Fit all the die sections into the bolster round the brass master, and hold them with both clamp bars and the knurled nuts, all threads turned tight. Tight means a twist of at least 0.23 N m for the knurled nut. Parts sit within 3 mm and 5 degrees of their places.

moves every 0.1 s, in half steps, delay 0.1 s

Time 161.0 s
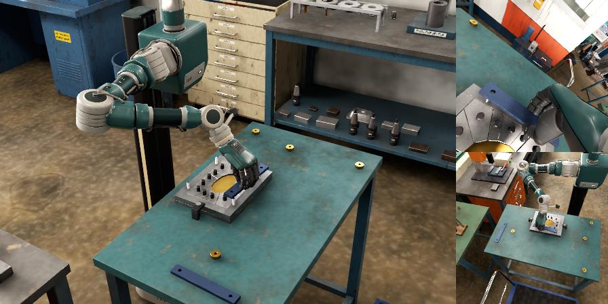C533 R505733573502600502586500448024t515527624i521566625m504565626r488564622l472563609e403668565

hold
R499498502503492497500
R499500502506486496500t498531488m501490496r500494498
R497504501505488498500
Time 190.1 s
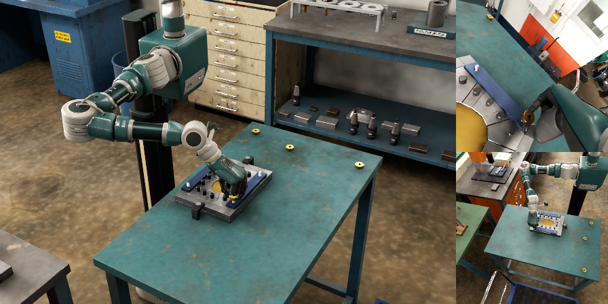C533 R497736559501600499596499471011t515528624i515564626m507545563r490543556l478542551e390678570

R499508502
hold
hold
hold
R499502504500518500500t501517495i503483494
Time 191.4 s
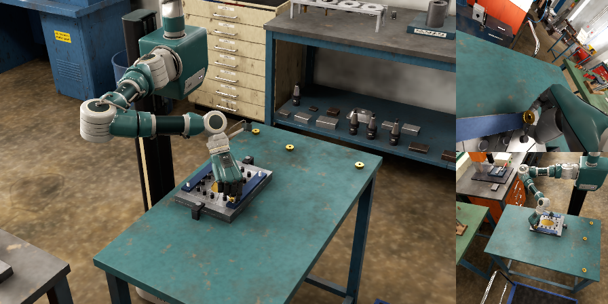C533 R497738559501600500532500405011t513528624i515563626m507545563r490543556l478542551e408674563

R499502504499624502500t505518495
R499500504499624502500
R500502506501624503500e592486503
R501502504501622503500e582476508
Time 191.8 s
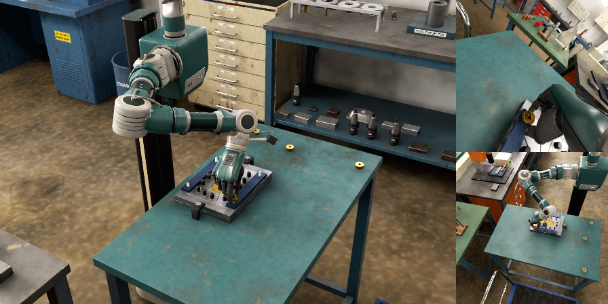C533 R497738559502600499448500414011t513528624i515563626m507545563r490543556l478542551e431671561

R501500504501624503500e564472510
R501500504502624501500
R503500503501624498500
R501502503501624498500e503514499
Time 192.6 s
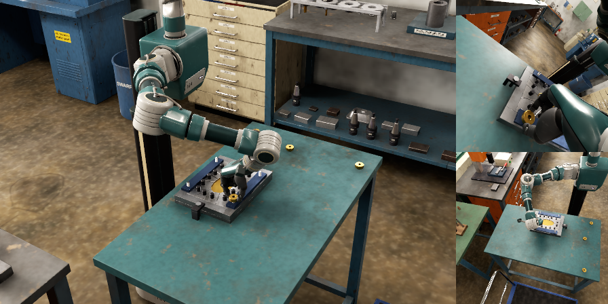C533 R497738559499600498424501565011t514528624i515563626m507545563r490543556l478542551e442670561

R502500501501624498500
R500500500501624498500
R500500500499624497500t505518495
R500500500499624497500
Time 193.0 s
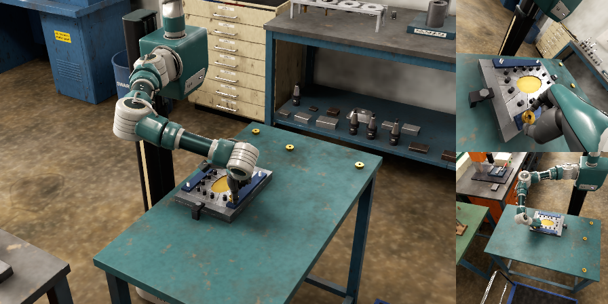C533 R497738559498600499512501599011t514528624i515563626m507545563r490543556l478542551e421673561

R498500499499624497500
R498502499499622497500
R497500501499610496500
R497500501499598496500
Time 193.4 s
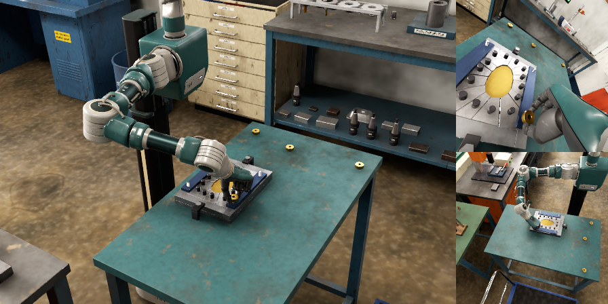C533 R497738559498600499577502564011t515528624i515563626m507545563r490543556l478542551e404675564

R497500501501574496500
R499500504501538498500
hold
R499500504498502499500
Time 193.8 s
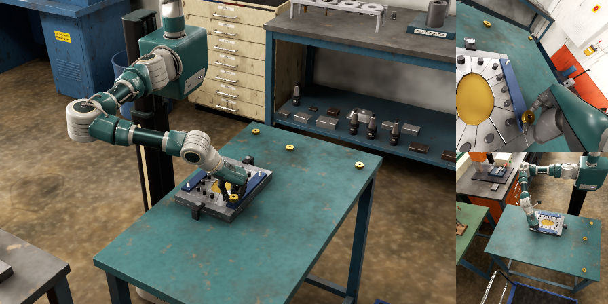C533 R497738559500600500598500518011t515528624i515563626m507545563r490543556l478542551e394677568

hold
hold
hold
R499500502500488500500t502509498i501491498
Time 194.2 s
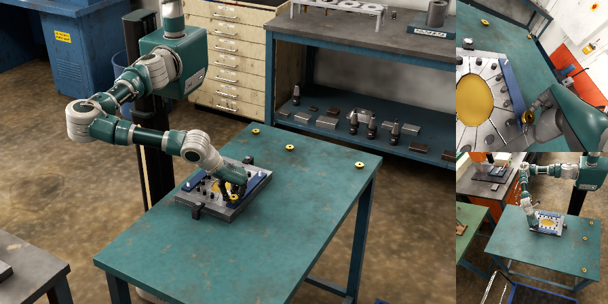C533 R497738559500600500598500517011t515528624i515563626m507545563r490543556l478542551e394677568

R499498502500472500500t500499500i500499500
R499498502500444500500i500501500
R499498504498420499500t499499500i500501500
R499498504500402500500t499498500i500501500
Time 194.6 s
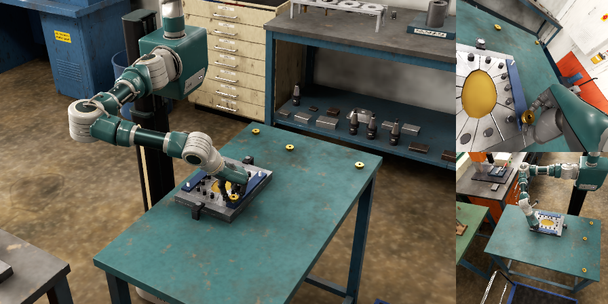C533 R497738559499600500593501536014t516527625i515566626m507545563r490543556l478542551e397677567

R501498504500388500500t500497500i501501499
R501498503501380498500t500496500i500504499m500499504r500500503l500498502
R501498503501376498500m500499506r500499504l501497503
R501498504500374500500t500499500m500500507r500498507l500498505
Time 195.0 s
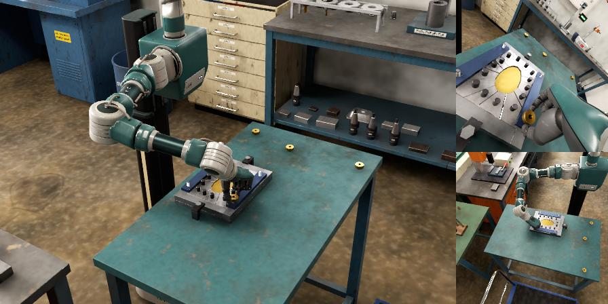C533 R497738559500600499543501590018t515524625i515568625m507544563r490543557l478541552e414676562

R501498504499374502500m500500506
R499498504497376501500i500499500m500500505r500501503l500500502e602466505
R499498504497376501500r500500502l501500502
R497494501497376501500m499500502r500500502
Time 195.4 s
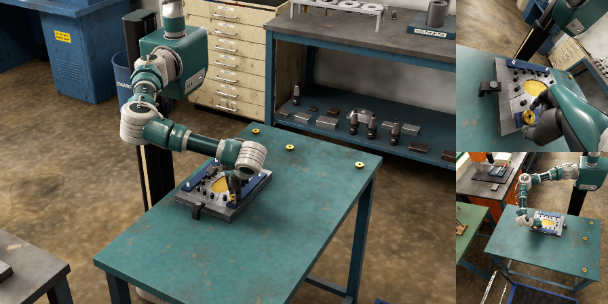C533 R497739559500600500457500590020t515523625i515572625m507543572r490541563l478539556e435674561

R497500503497376501500l500500502
R497500501498376499500m500500501r500499501l500500502e530476506
R499498502498374499500r500499501e513460507
R500496500498374499500
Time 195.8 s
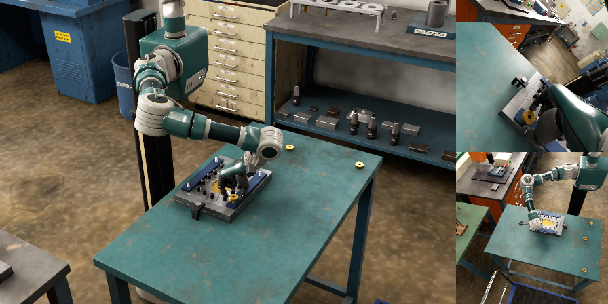C533 R496738559501600499403501525019t515523625i515571625m506543574r490541565l479539559e444669562

R497498501497376501500
R497500501498378499500
R499500502500376500500
R499498502500376500500
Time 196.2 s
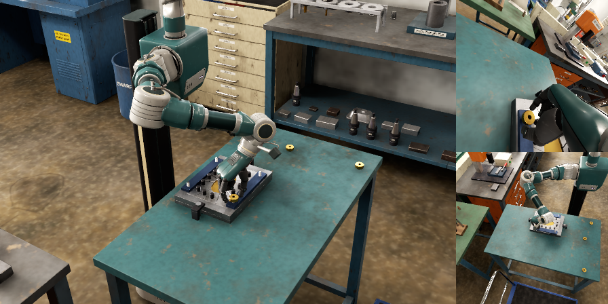C533 R496738559501600499420500441019t515523625i515571625m507543574r490540566l479539559e439664562

R499498502500376500500
R499498502501376498500
R499500502499376497500
R499500502499380497500
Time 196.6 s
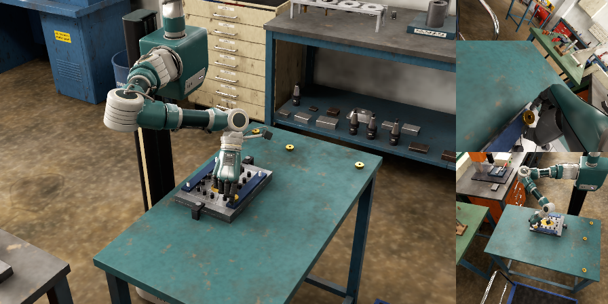C533 R497738559500600500495500400019t515523625i515571625m507543574r490540566l479539559e420667561

R499498502499388497500
R500498500501396498500
R500498500501404498500
R500498500501412496500
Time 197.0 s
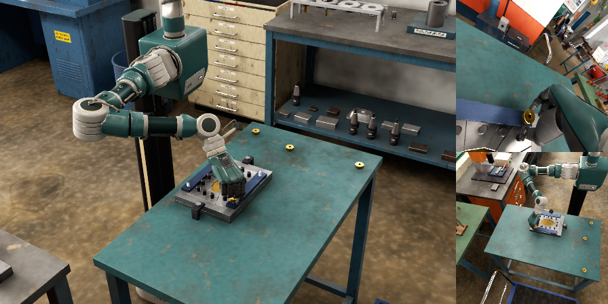C533 R497738559499600499575500434019t515523625i515571625m507543574r490540566l479539559e394677568

R502498501501422496500
R501498498501452496500
hold
R499498502501498498500
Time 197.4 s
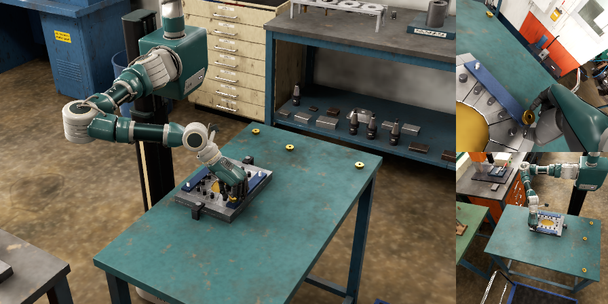C533 R497738559500600499596500471019t515523625i515571625m507543574r490540566l479539559e391679570

hold
R499498504500500500500t500503500i500497500
Rt500505500i500495500
R498498506500502500500t500505500i500495500
